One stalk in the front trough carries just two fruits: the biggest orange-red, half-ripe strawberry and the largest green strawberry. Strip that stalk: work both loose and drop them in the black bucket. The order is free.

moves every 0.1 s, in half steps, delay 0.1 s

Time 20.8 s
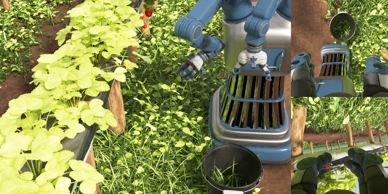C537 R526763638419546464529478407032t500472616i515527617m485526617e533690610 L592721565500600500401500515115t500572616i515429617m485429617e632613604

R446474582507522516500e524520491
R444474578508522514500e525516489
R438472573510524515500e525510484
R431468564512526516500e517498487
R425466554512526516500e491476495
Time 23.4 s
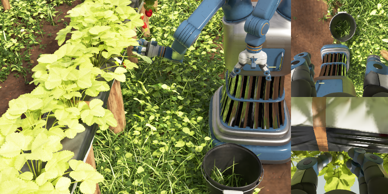C537 R470742674404474514486501401032t500472616i515527617m485526617e530698616 L592721565500600500401500515115t500572616i515429617m485429617e632613604

hold
hold
Rt500506500i500496501m500496501
hold
Rt500506500i500495500m500496500
Rt500506500i500494500m500494500
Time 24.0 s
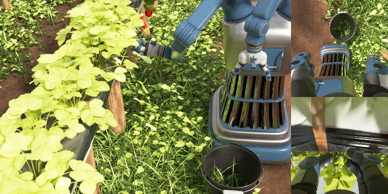C537 R470742674404474514486501401024t500477616i515524618m485524618e530698616 L592721565500600500401500515115t500572616i515429617m485429617e632613604

Rt500506500i500494500m500494500
Rt500506500i500494500m500494500
Rt500506499i500494499m500494499
Rt500506499i500493499m500494499
Rt500501500i500493502m500499500
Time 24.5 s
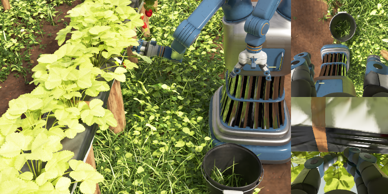C537 R470742674404474514485501401010t500484616i515516618m485518618e530698616 L592721565500600500401500515115t500572616i515429617m485429617e632613604

Ri500493503
Ri500492501m500499499
Rt500500499
Rt500504498i500497497m500496498
Rt500507497i500496497m500495498
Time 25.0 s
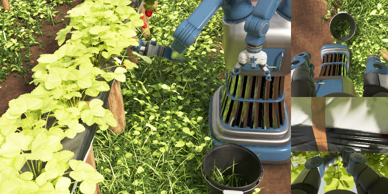C537 R470742674404474514485501401008t500483617i515511621m485518618e530698616 L592721565500600500401500515115t500572616i515429617m485429617e632613604

Ri499498498
Ri499498498
Rt500506497i498499498
Ri498499498m501495498
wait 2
Rt500507496i498497497
Rm501494497
R503500499i497496497
R505502499t500507496
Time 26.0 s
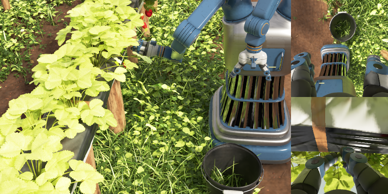C537 R470741674404474514485501401005t500485616i516510620m484517618e530698616 L592721565500600500401500515115t500572616i515429617m485429617e632613604

R508504498t500508495i497495497m502493496
R510502499t500507496m503494497
R510502499i496495497e496498502
R510504499e499500502
R514504499
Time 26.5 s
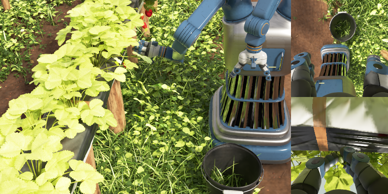C537 R472742673404474514486501401003t500487615i516510619m484516617e531698616 L592721565500600500401500515115t500572616i515429617m485429617e632613604

R524506495
R531510495i496494497m504493497
R535512495
R535510495m504493496
R531508495i495494496
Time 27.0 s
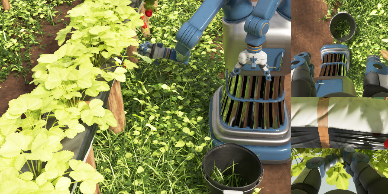C537 R479745672404474514485501401003t500487615i516510619m484516617e533700615 L592721565500600500401500515115t500572616i515429617m485429617e632613604

R518504497
hold
hold
hold
R518510497496492495500
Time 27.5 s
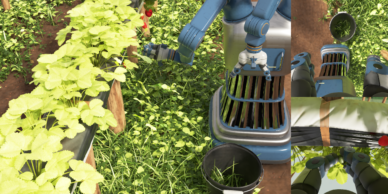C537 R483746672404474514485501401003t500487615i516510619m484515617e535701614 L592721565500600500401500515115t500572616i515429617m485429617e632613604

R538520490493484489500
R551526483491478483500i494494497m505493496
R559532481490472481500
R562534476490470481500
R565534468491472479500e538528494
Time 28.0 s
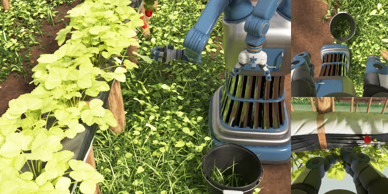C537 R494752668401486499502495400003t500487615i516510619m484515617e542707612 L592721565500600500401500515115t500572616i515429617m485429617e632613604

R565532454491472479500e539520488
R565532443492472477500e546512480
R564530433494474478500
R560526424496474479500i493494496m506493496e569494464
R558524418498476480500e584488458
